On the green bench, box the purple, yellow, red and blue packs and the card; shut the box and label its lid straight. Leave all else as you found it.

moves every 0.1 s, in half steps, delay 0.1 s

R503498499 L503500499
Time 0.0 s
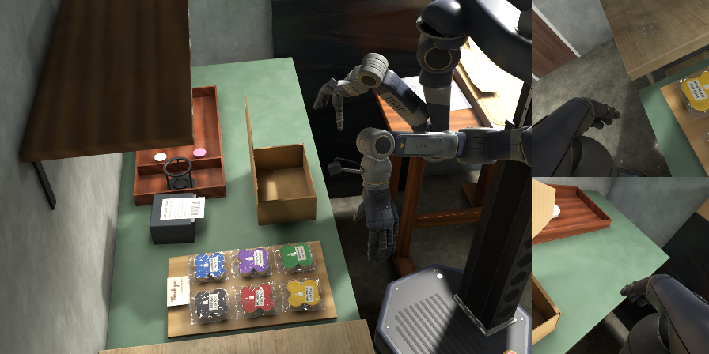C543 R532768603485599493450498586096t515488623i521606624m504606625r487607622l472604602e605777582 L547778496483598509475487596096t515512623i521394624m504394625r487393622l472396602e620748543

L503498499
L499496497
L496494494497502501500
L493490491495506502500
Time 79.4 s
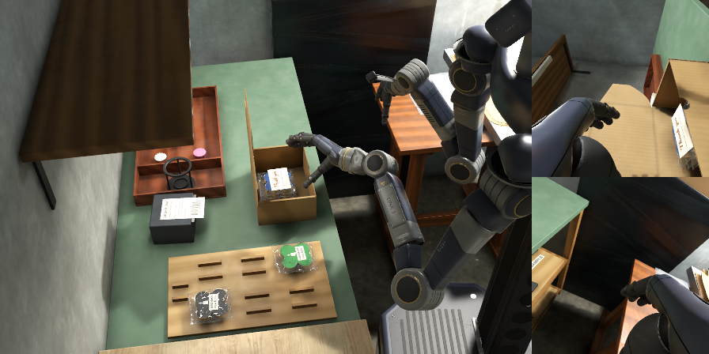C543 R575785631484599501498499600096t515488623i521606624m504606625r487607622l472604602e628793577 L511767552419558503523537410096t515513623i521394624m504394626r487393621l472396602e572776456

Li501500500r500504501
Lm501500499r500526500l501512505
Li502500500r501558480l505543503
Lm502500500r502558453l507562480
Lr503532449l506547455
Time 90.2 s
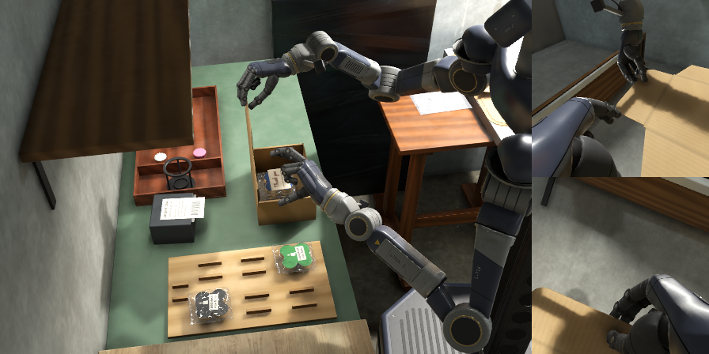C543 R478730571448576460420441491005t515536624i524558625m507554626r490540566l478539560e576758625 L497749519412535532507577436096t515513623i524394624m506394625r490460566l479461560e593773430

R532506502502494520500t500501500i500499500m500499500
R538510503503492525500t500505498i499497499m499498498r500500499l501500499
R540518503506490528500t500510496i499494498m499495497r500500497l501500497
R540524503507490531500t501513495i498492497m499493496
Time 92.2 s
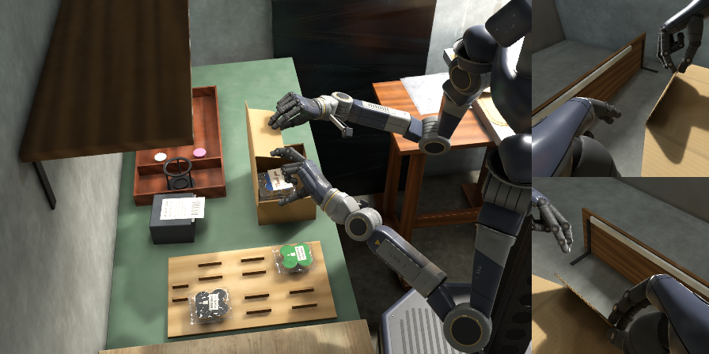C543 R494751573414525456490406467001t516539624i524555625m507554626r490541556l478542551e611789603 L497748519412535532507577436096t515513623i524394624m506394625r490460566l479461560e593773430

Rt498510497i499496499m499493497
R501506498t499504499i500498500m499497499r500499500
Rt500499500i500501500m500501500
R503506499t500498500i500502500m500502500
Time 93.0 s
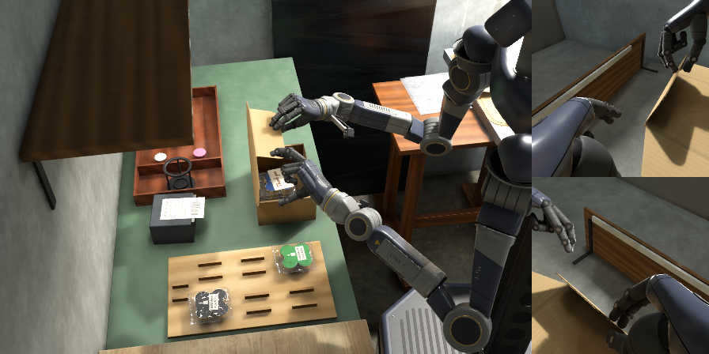C543 R496753573414526456489406466012t516534624i524561625m507560626r490542556l478542551e612790602 L497748519412535532507577436096t515513623i524394624m506394625r490460566l479461560e593773430

R536510502t499476500i500530498m499523499r500499507l500499504
R538510507502500501500t500474500i499535496m500524500l501499506
R538508513504498502500t500476500i498534495m500526500r500500503
R529502529506496502500t500480499i500514500m500527499r500500502l501499503
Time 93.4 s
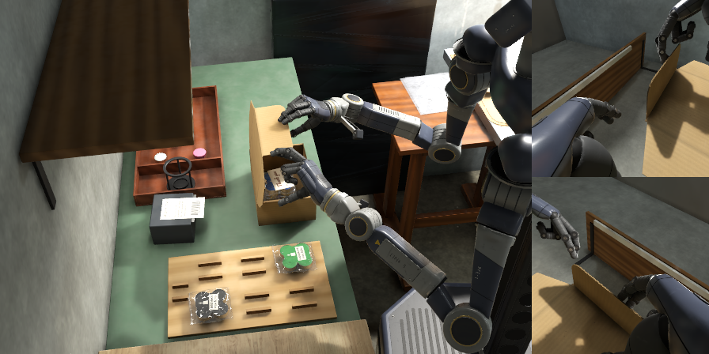C543 R503755574414526456489407465076t515504625i523600623m507590626r490541563l479540557e618792597 L497748519412535532507577436096t515513623i524394624m506394625r490460566l479461560e593773430

R515496547510494502500t500487498i501499502m499521497r500500502
R505488561516490502500m500506499l500500501
R498486568518488503500m500496500r500500502l500500501e471474579
R485484567517488505500m500493502e465466583
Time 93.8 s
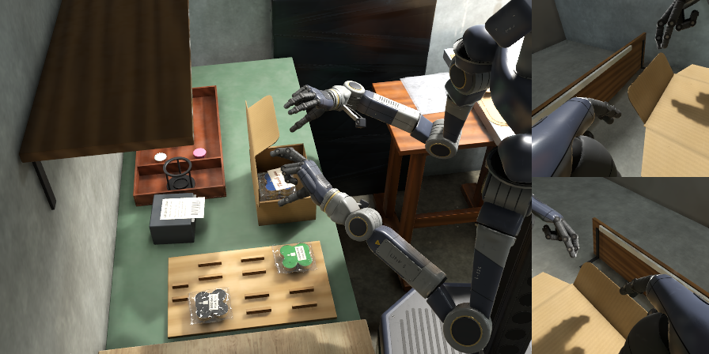C543 R506754585416529454493410456096t515488623i524606624m506612624r490541565l479539559e617791601 L497748519412535532507577436096t515513623i524394624m506394625r490460566l479461560e593773430

R475484561517490505500m500496501e459462578
R464484555516490504500e450456573
R454486553516490504500
R451486551516492504500
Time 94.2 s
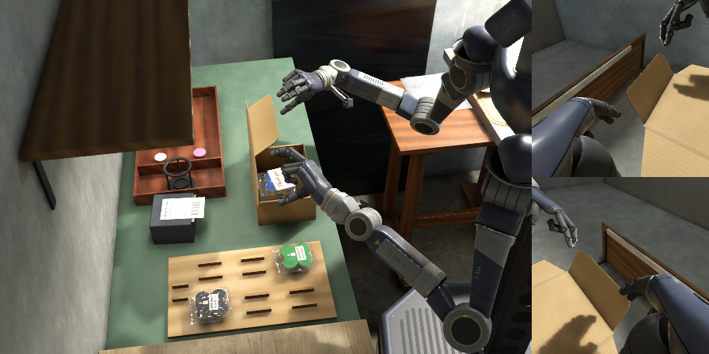C543 R499751598419532451501416445096t515487623i524606624m506607625r490541566l479539560e608782618 L497748519412535532507577436096t515513623i524394624m506394625r490460566l479461560e593773430

R450486547516492504500
R452488537514494504500
R455490525510496502500
R459492509 L494500500
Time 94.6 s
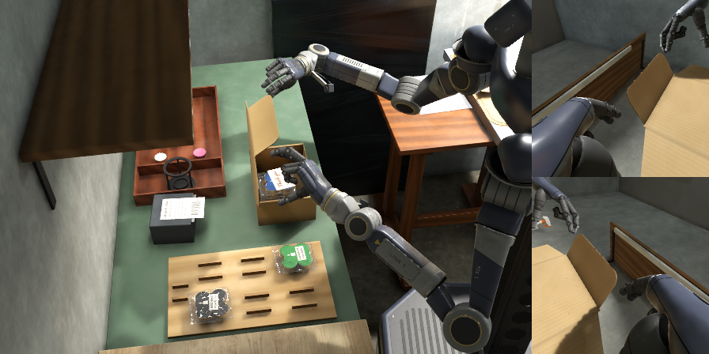C543 R488749607421535450506423437096t515487623i524606624m506607625r490541566l479539560e595770628 L497748520412535532507577436096t515513623i524394624m506394625r490460566l479461560e593773430

R460496497502500501500 L483498499
R459500489502500501500e465472501 L468500500
R460500488 L452502500
R463498489 L445500501
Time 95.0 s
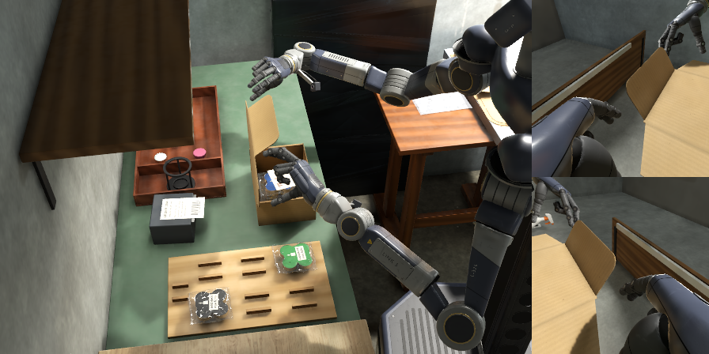C543 R478748607421535449507424436096t515487623i524606624m506607625r490541566l479539560e586764629 L492749520412535532507577436096t515513623i524394624m506394625r490460566l479461560e589772430

R467498491 L447498502
R475498492 L461498501
R486498492 L476498501
R501498481 L492498514
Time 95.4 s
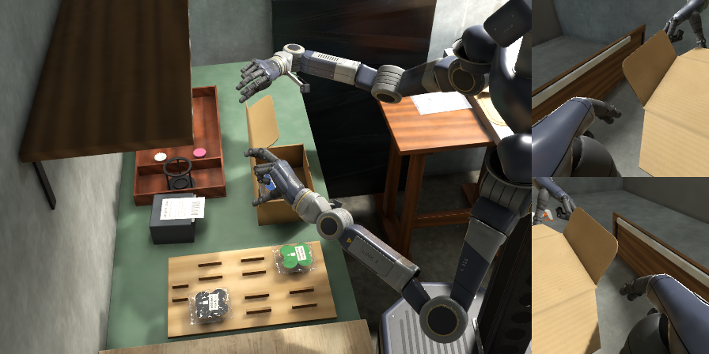C543 R471748605421535449507424436096t515487623i524606624m506607625r490541566l479539560e579759627 L480749520412535532508577436096t515513623i524394624m506394625r490460566l479461560e580767432

R514498471 L507498529
R532498476 L525498528
R545498486 L541498521
R550498488e542528504 L546498519
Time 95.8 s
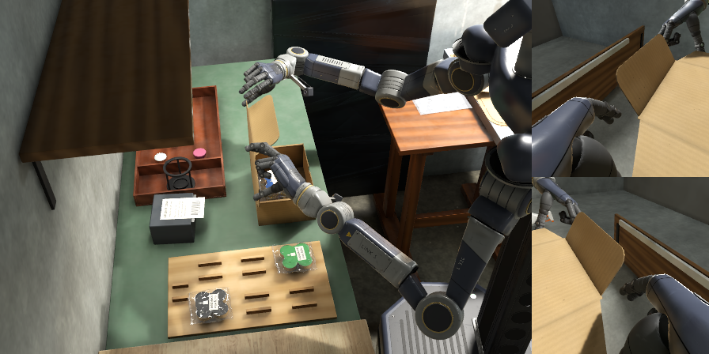C543 R475748601421535450507424436096t515487623i524606624m506607625r490541566l479539560e582763626 L483749525412535532508577436096t515513623i524394624m506394625r490460566l479461560e580771436

R549498481e540526503 L545500523
R546498473t502503501 L542500530t502497501
R542500467t503505502 L537500537t503495502
R538500461t503507503 L531500541
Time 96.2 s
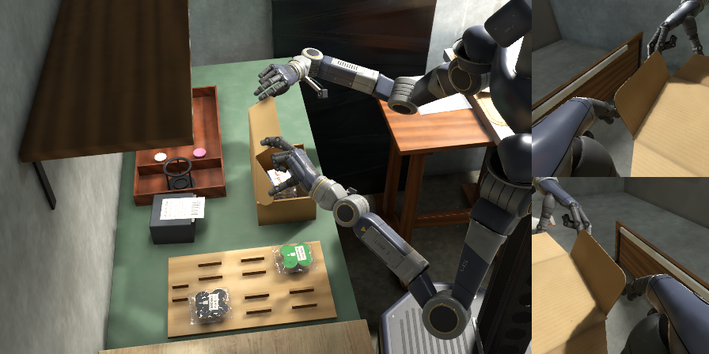C543 R485748597421535450507424436096t513483621i524606624m506607625r490541566l479539560e592770627 L492749531412535532508577436096t513516621i524394624m506394625r490460566l479461560e585777441

R532500459t503507502 L525500545t504494502
R525500461t503505502 L515500543501502492500
R520500463 L504498538503502482500t503497501
R516500468500498500500t502501501 L496496531506504474500i500501500
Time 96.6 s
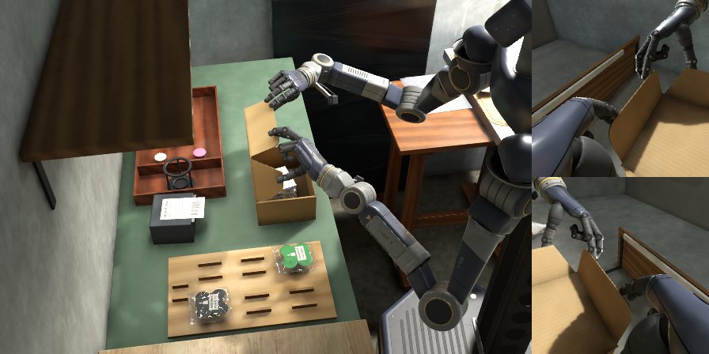C543 R491748589421535450507424436096t516490624i524606624m506607625r490541566l479539560e597775623 L496749540414539532511576436096t516511623i524394624m506394625r490460566l479461560e585782449

R512502472e505504498 L491496522508504471500
R509502478502498501500t501500500 L488496514507504468500t500499500
R507504483502498501500 L485496509506504466500i500499500e445454486
R501504487502496501500t500499500 L481492505508504466500t499500500e444446483
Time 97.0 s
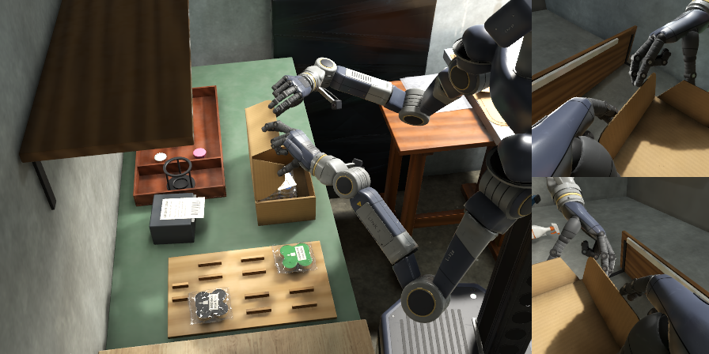C543 R494749584422536449508424435096t516490624i524606624m506607625r490541566l479539560e600777622 L494749545426556537527575439096t517511623i524395624m506394625r490460566l479461560e576777451

R496502490 L477492503508504466500e448446485
R495500491502498501500t500499500 L477492499508504466500
R494502493 L477492497508504466500t500499500
R496500494502498501500t501499500 L477492497506504466500
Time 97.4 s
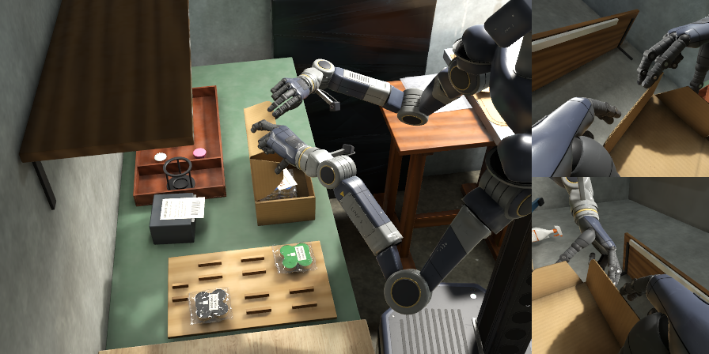C543 R493750582423536448509425434096t515488623i524606624m506607625r490541566l479539560e598777622 L490748546444571542544569442096t515512623i524394624m506394625r490460566l479461560e565765447

R497500497 L479494498506504466500
R497500497502498501500i500499500 L482496497508504466500
Ri500498500 L483498495508504466500
R501498498500498500500i500497501 L483500495507504468500
